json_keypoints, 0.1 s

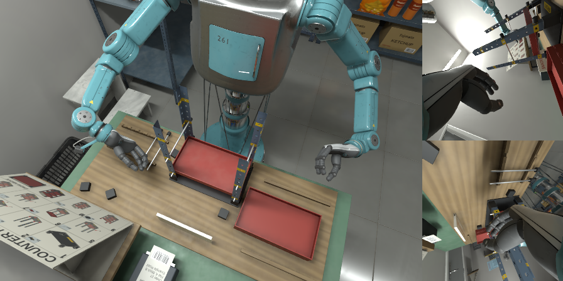R 604 -145 1024, 49 86 -15, -64 24 -73, 16, tips 15 31 124, 24 62 125, 7 62 125. L 402 419 1037, 99 -9 -11, 1 82 -57, 23, tips 15 -28 124, 24 -66 125, 6 -65 125. Base. Camera 831 216 1785, -46 -20 -86, -39 92 -1
{"right": {"points": [545.4, -248.0, 1042.6, 615.6, -149.2, 1037.6, 592.3, -140.6, 1011.2], "thumb": [15.5, 31.0, 124.0], "index": [23.9, 62.2, 125.0], "middle": [6.5, 62.2, 125.0]}, "left": {"points": [283.4, 429.0, 1050.4, 402.3, 436.4, 1024.5, 402.0, 400.9, 1049.1], "thumb": [15.3, -27.6, 123.9], "index": [23.7, -66.4, 125.0], "middle": [6.2, -65.2, 124.9]}, "base": [0.0, 0.0, 0.000]}

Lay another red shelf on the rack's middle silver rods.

{"right": {"points": [545.5, -248.1, 1042.2, 615.8, -149.2, 1037.7, 592.3, -140.5, 1011.1], "thumb": [15.6, 31.1, 124.0], "index": [23.9, 61.4, 125.0], "middle": [6.7, 62.4, 124.9]}, "left": {"points": [305.5, 404.9, 1047.9, 423.1, 416.3, 1019.6, 424.7, 383.6, 1038.5], "thumb": [15.3, -30.6, 123.9], "index": [23.7, -62.4, 125.0], "middle": [6.2, -62.2, 124.9]}, "base": [-0.1, -0.3, 0.000]}
